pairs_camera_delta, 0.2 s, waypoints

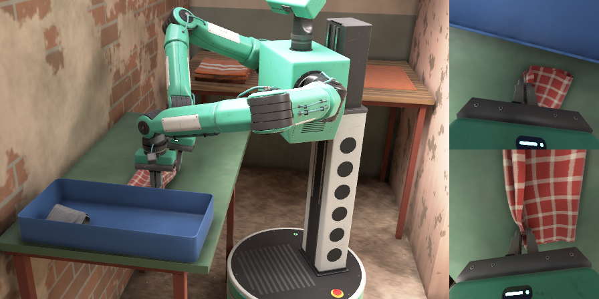R -164 58 1630, -12 90 41, -98 -17 7, 11. L -200 118 1460, -1 91 40, -99 -6 12, 4. Base. Camera 731, 2 -91 -41

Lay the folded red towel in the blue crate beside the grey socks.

R: position x=-6 y=+1 z=+2 rotation rx=+0.1 ry=-0.4 rz=+1.0 grip=-6 | L: position x=+0 y=+0 z=+0 rotation rx=+0.0 ry=+0.0 rz=-0.1 grip=+1 | base forward=+0 left=+0 turn_left=+0.0
